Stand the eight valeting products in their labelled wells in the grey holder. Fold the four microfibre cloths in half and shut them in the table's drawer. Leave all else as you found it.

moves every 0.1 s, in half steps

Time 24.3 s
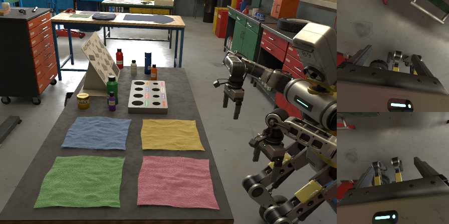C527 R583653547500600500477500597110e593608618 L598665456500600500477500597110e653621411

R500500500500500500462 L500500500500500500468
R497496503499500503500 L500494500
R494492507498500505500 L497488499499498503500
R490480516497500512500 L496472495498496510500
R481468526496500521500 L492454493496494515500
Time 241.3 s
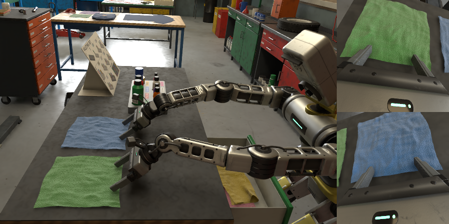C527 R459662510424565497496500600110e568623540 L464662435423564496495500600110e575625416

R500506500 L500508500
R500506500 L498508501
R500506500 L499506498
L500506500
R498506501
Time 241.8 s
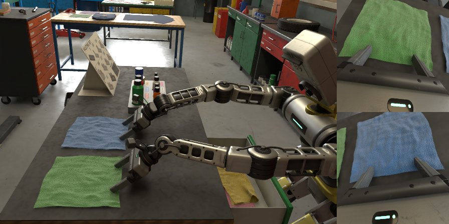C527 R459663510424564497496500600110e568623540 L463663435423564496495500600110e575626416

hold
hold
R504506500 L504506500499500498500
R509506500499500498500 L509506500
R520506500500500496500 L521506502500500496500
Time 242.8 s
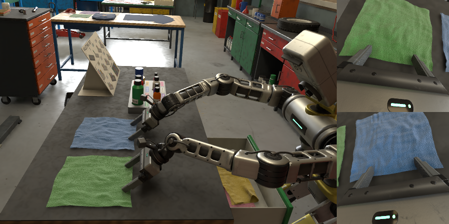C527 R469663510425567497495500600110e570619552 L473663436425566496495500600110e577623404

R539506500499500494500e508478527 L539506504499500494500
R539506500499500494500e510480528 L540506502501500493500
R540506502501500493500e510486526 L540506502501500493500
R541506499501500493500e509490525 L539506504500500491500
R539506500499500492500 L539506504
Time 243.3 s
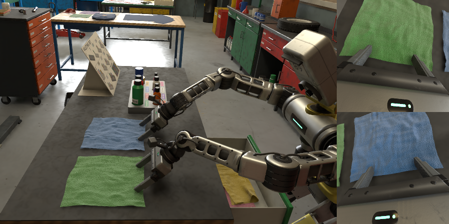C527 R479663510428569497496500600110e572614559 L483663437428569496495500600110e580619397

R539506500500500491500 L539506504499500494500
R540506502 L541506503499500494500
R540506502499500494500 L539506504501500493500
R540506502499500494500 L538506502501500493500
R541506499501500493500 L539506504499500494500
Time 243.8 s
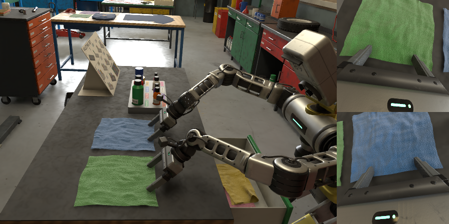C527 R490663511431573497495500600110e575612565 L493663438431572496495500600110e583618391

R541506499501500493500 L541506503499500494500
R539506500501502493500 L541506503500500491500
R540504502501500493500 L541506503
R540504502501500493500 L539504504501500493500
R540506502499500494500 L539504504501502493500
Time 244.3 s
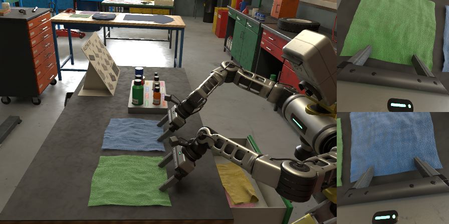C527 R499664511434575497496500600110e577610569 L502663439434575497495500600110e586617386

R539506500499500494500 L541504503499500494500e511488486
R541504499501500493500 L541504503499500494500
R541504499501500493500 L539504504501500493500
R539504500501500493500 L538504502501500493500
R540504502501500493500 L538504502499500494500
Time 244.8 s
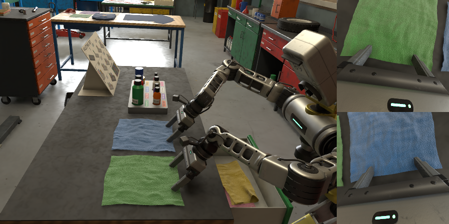C527 R509664511437578497496500600110e580608573 L512663439437578497495500600110e589615382

R540504502499500494500 L539504504499500494500
R539504500499500494500 L539504504501500493500
R539504500501500493500 L539504504501500493500
R541504499501500493500 L539504504499500494500
R540504502499500494500 L541504503499500494500
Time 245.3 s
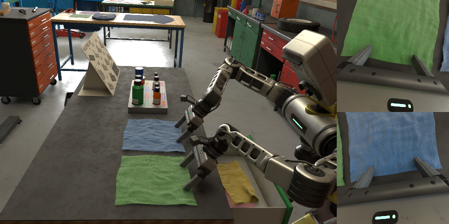C527 R520664511441581497496500600110e582607576 L523664440441580497495500600110e591615380

R540504502499500494500 L541504503499500494500e510492489
R539504500501500493500 L538504502499500494500e509490491
R541504499501500493500e507490506 L539504504501500493500
R541504499499500494500e508492507 L539504504501500493500
R540504502499500494500e508494507 L541504503499500494500
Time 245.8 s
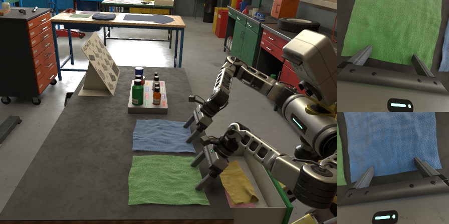C527 R530664511444583497496500600110e584605579 L533664441444583497495500600110e594613377

R540504502501500493500 L539504504499500494500
R540504502 L539504504499500494500
R539504500499500494500 L539504504499500494500
R539504500501500493500 L541504503501500493500
R539504500501500493500 L538504502
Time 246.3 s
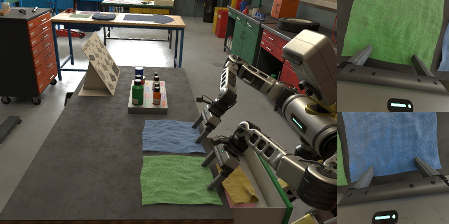C527 R539664511448585498495500600110e586604581 L542664442447585497495500600110e595612376

R535504500 L534504502499502494500
R527504501500500496500 L525504502
R518504501 L516504502
R511504500 L510502502
hold
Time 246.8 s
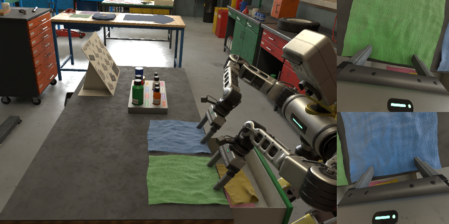C527 R544664511449586498496500600110e587604581 L548664442449586497495500600110e596612375

hold
hold
R503498501501500497496 L503498501499500498497
R503492501 L503490501
R502478499499500498496 L500476500
R499466498 L497466499500502500500
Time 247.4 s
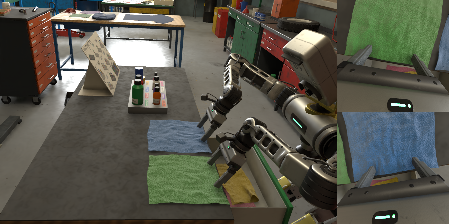C527 R545662511450587498496500600102e587603582 L548661442450586497495501600110e596611375

R498466495499506498496 L497468497499506498500
R495472489497512497500 L494472496498510496497
R491482480495518494496 L491482491496518495500
R489490474492524493500e481486463 L490490487495524494497
R489496470491528491496e479486459 L487496486494528492500e513498490
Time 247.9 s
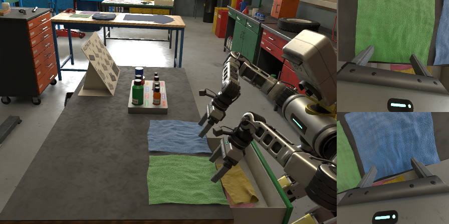C527 R543655506455589501512505599090e585599576 L546655440454589502511503599101e599609373

R489498470491530489500e479490459 L487498486491530491497
R489498470491530489496 L487498486491530491500
R489498470491530491500 L486498484492530493497
R489498470491530491496 L487498486492530493500
R489498470491530491500 L489498485491530491497
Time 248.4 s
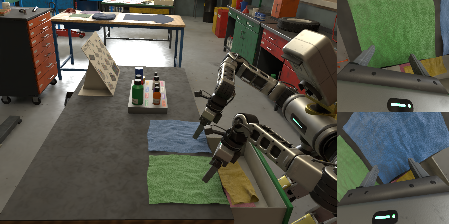C527 R539655498465594505540510591082e580598565 L542654436463592507539509592092e601610371

R489498470491528491496 L489498485491530491500
R489498470491528491500 L488498483494530492497
R489498470491530491496 L488498483494530492500
R488498468491530491500 L488498483491530491497
R488496468491528489496 L487498486491530491500
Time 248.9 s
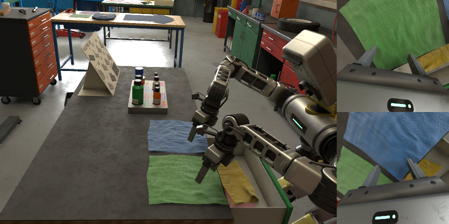C527 R536654489475597506565512575070e576598555 L539654432473596510564510576086e600611372

R489496470491528489500 L487498486492530493497
R491498469491530491496 L488496483492530493500e494494507
R490498467491530491500 L488496483491530491497e492492510
R488498468491530491496 L488496483491530491500
R488496468491530491500 L488498483492530493497
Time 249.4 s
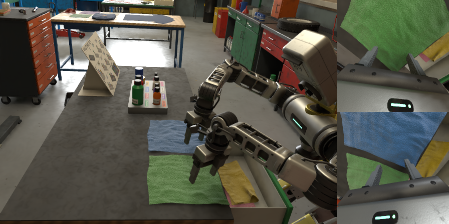C527 R533653481487599503584510553062e573600545 L536653428484598509584509554077e597610374

R488496468491528491496 L488498483492530493500
R490498467491528491500 L488498483492530493497
R488498468491530491496 L488498483491530491500
R487496466491530491500 L487498482493530490497
R487496466491530491496 L488498483494530492500
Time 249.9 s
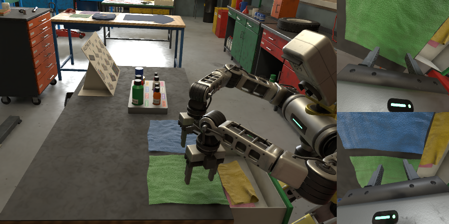C527 R530652473495600499595505530054e572602534 L533652423493600506595505531071e594610378

R490498467490528492500 L487498482492530493497
R489500470491526491496 L488498483492528493500
R486504473492522493500 L487504486493524494497
R488514477496516495500 L486514489496516495500
R486522484497510499500 L486522493497508497497
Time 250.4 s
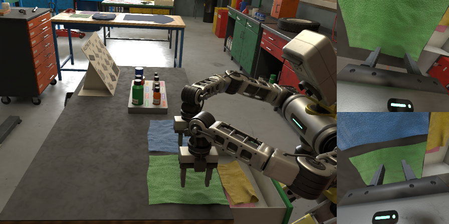C527 R527654465502600492600499507046e571606525 L529654419501600501600499507062e590610382

R486528489 L486528498e494506507
R486532493500500500500 L487532499500502500497e493504508
R486530493 L487530499e495512504
R488528492 L487528499500500500497e494514505
R491520495 L491520500
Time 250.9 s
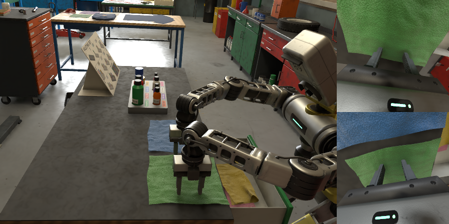C527 R523662463502600492600499506046e571611520 L526662419501600500600499506056e588613384

R497512497 L496512500500500500497
R497506499 L497506499
L498502501500500500497
R500500500 L500500500
L500500500500500500497
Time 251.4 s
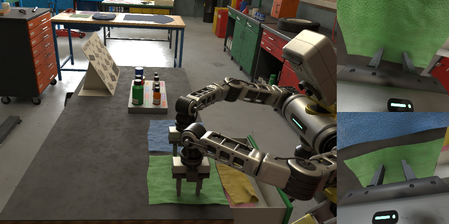C527 R523663462502600492600499506046e571612520 L525663419501600500600499506047e588614385

hold
R500500500
R500502500 L500502500
R500504500 L500504500499498503500
R500508500 L500506500
R500508500 L500508500
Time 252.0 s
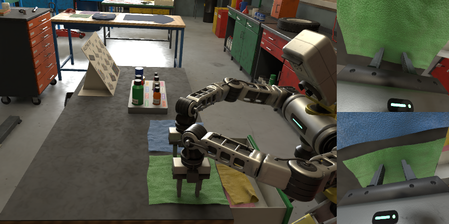C527 R523664462502600492600499506046e571612520 L525663419500600500600500507047e588614384

R498508501 L500508500
R498506501499500503500 L499508498
R500506500 L497508499
R500504500 L498506501501500502500
R500504500 L500506500501500502497
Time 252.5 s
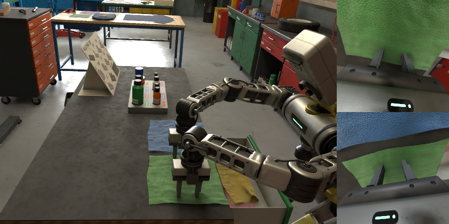C527 R523665462500600491600500506046e571612521 L525665419499600500600501507046e588615384

hold
hold
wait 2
R500504500500500500497 L498506501500500500497
L498506501500500500508
R499504498500500500497 L498506501500500500497
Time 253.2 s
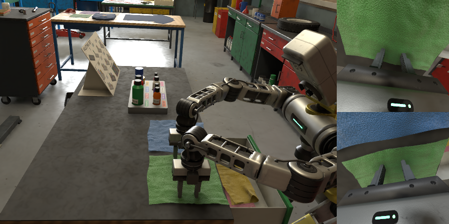C527 R523665462500600491600500506043e571612521 L525665419500600500600500507042e588615384

hold
R497504499500500500497 L498506501500500500497
hold
R500504500500500500497 L497506499500500500497
hold
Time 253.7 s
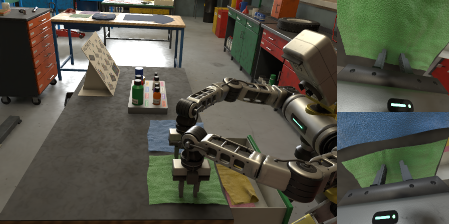C527 R523665462500600491600500506035e571613521 L525665419500600500600500507034e588615384

R497504499500500500497 L498506501500500500497
hold
R500504500500500500497 L500506500500500500497
hold
R497504499500500500497 L500506500500500500497
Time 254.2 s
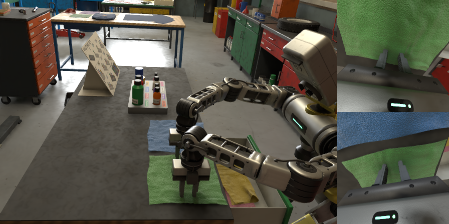C527 R523665462500600491600500506029e571612521 L525665419500600500600500507029e588615384

hold
R500504500500500500497 L497506499500500500497
hold
R498504501500500500497 L500506500500500500497
hold
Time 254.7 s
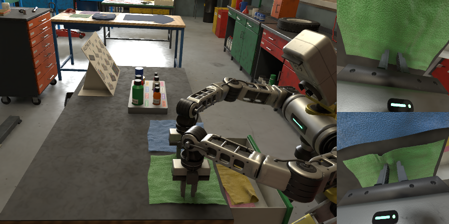C527 R523665462500600491600500506021e571612521 L525665419500600500600500507021e588615384

R497504499500500500497 L500506500500500500497
hold
R500504500500500500497 L497506499500500500497
hold
R500504500502500499497 L499506498500500500497
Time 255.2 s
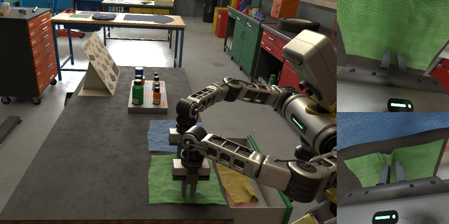C527 R523665462500600491600501506015e571612521 L525665419500600500600500507015e588615384

hold
R500506500499500498497 L499506498500500500497
hold
R500506500502500499497 L498506501500500500497
hold
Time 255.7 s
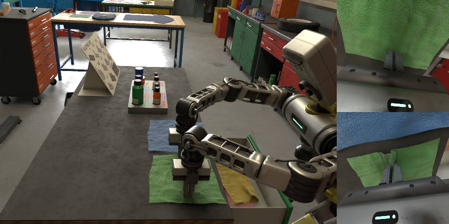C527 R522665462500600491600500505006e571613521 L525665419499600500600501507005e588615384

R502506499502498499497 L499506498500500500497
hold
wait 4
L498502501
L498500501
L498496501502500499500
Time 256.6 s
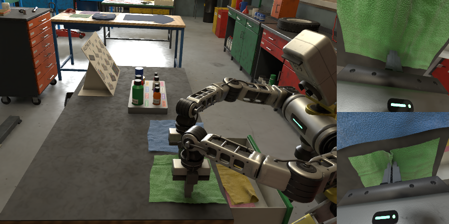C527 R522665462500600491600501506002e571612521 L525665419499600500600501507000e588615384

L497492503
L496490506
L494490507499502498500
L495494504
L497496503500500500500
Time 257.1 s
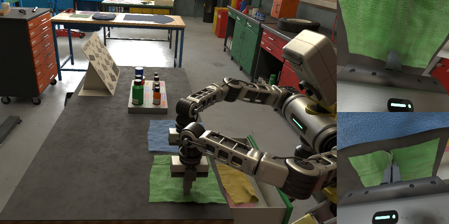C527 R522665462500600491600501506002e571612521 L524663420501600500600499506000e587614386

hold
hold
hold
L500500500500500500540
L500500500500500500540
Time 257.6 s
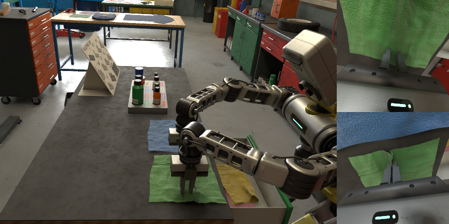C527 R522665462500600491600501506002e571612521 L524662421500600500600500506031e587614386

L500502500500500500540
L498502501500500500520
hold
L500500500
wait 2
L500502500
L500504500
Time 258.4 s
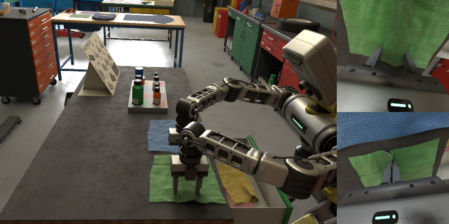C527 R522665462500600491600501506002e571612521 L524663421500600500600500506060e587614386

L500506500
L500506500
L500508500
L500508500
L500508500
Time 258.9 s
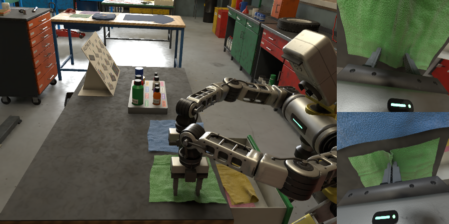C527 R522665462500600491600501506002e571612521 L524664421500600500600500506060e587615386

L500508500
L500508500
hold
L500506500500500500500
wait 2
L500506500500500500497
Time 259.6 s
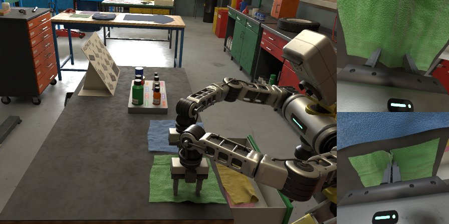C527 R522665462500600491600501506002e571612521 L524665421500600500600500506060e587615386

hold
L500506500500500500497
hold
L500506500500500500497
hold
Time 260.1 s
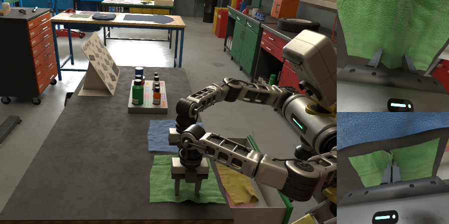C527 R522665462500600491600501506002e571612521 L524665421500600500600500506052e587615385

L498506501500500500497
hold
L498506501500500500497
hold
L500506500500500500497
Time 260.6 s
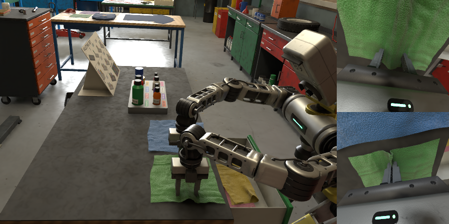C527 R522665462500600491600501506002e571612521 L524665421500600499600500506047e587615386

hold
L497506499502500499497
hold
L500506500500500500497
hold
